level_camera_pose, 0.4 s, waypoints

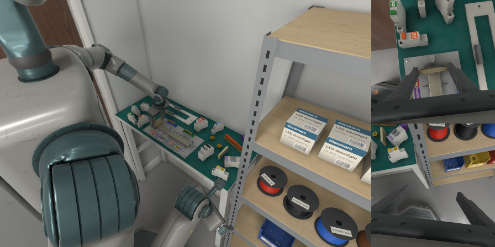R 82 750 367, 35 88 33, 51 12 -85, 128. L -217 839 997, -22 94 27, 67 -6 74, 79. Base. Camera 883, -3 66 75, 100 5 0
R520688342535588533551512415128 L446710499478594527567494574079 B500500500

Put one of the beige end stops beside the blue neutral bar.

L446714499478594527567494574067
